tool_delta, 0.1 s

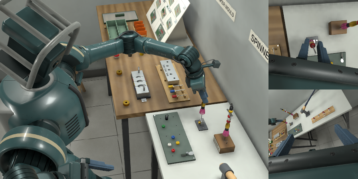R -74 661 431, 69 65 33, 6 40 -91, 110. L 261 895 1022, 38 92 -6, -14 0 -99, 22. Base. Camera 1044, -2 64 77, 100 3 0

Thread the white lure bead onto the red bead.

L489500494 B500500500
